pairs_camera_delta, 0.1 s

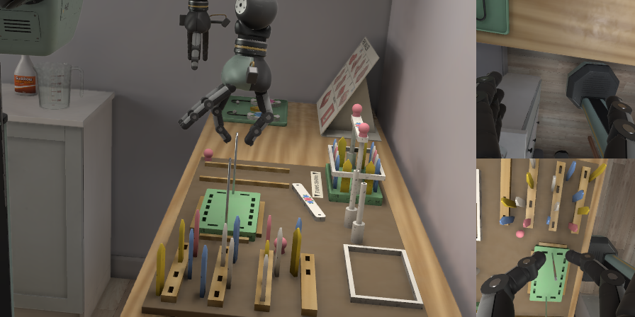R 1 -44 1301, -14 98 16, -98 -11 -18, 24, tips 0 -22 145, 23 103 129, 0 20 147, -23 103 129. L -125 -296 2107, -6 95 32, -1 32 -95, 126, tips 0 76 145, 23 -74 147, 0 -74 147, -23 -74 147. Base. Camera 631, 7 -95 -32

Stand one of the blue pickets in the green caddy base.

R: position x=+4 y=+7 z=-4 rotation rx=+0.4 ry=+0.0 rz=+0.3 thumb thumb_x=+0 thumb_y=+0 thumb_z=+0 index index_x=+0 index_y=+0 index_z=-1 middle middle_x=+0 middle_y=+0 middle_z=+1 ring ring_x=+0 ring_y=+0 ring_z=-1 | L: position x=+5 y=+2 z=-5 rotation rx=+0.4 ry=+0.0 rz=+0.4 | base forward=+28 left=-25 turn_left=-5.4
